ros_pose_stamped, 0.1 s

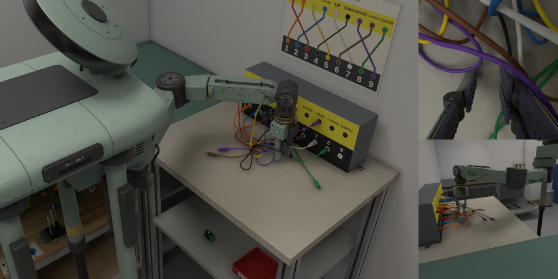R 783 -69 30, 10 4 -99, 99 13 11, 26. Base. Camera -312 -833 997, 57 58 -58, 73 -68 3
pose: {position: {x: 0.7825, y: -0.0691, z: 0.0297}, orientation: {x: 0.659, y: 0.750, z: 0.049, w: 0.027}}
gripper: {position: 0.0260}
base: {forward: 0.0000, left: 0.0000, turn_left: 0.000}

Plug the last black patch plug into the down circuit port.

pose: {position: {x: 0.7976, y: -0.0689, z: 0.0343}, orientation: {x: 0.629, y: 0.770, z: 0.100, w: 0.037}}
